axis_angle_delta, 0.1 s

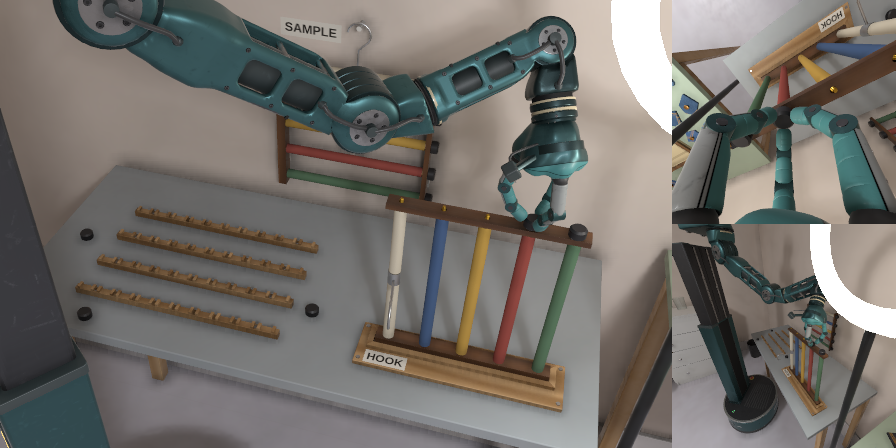R 561 -243 1072, 0 0 -100, 39 92 0, 19, tips 0 -18 152, 15 9 152, -15 9 152. Base. Camera -183 -744 1759, 46 61 -64, 80 -59 2

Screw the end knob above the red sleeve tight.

position: 0.1 0.0 0.9; rotation: 0.02 -0.03 1.00 7.5; gripper: 1.6; thumb: 0.0 0.0 -0.1; index: 0.0 0.0 -0.1; middle: 0.1 0.0 -0.1
